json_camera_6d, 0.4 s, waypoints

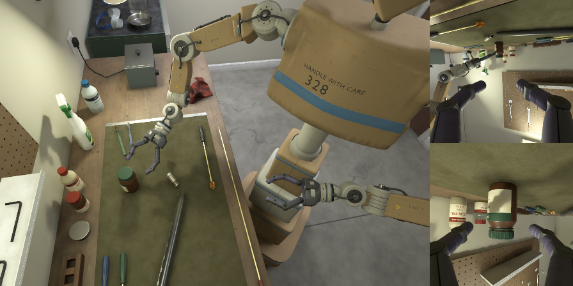R -292 80 949, -54 83 -13, 82 49 -30, 85, tips 0 -51 146, 0 51 147. L 181 153 802, -97 1 26, -15 80 -59, 46, tips 0 31 146, 0 -31 147. Camera 918, 5 -58 -81
{"right": {"position": [-0.292, 0.080, 0.949], "rotation": [0.189, 0.268, 0.945, 0.818, 0.489, -0.302], "gripper": 0.085, "thumb": [0.000, -0.051, 0.146], "index": [0.000, 0.051, 0.147]}, "left": {"position": [0.181, 0.153, 0.802], "rotation": [0.211, 0.605, 0.768, -0.151, 0.797, -0.585], "gripper": 0.046, "thumb": [0.000, 0.031, 0.146], "index": [0.000, -0.031, 0.147]}}

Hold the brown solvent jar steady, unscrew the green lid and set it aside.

{"right": {"position": [-0.326, 0.134, 0.940], "rotation": [0.192, 0.270, 0.944, 0.820, 0.484, -0.305], "gripper": 0.086, "thumb": [0.000, -0.051, 0.146], "index": [0.000, 0.050, 0.147]}, "left": {"position": [0.180, 0.153, 0.802], "rotation": [0.210, 0.605, 0.768, -0.152, 0.796, -0.585], "gripper": 0.046, "thumb": [0.000, 0.031, 0.146], "index": [0.000, -0.032, 0.147]}}
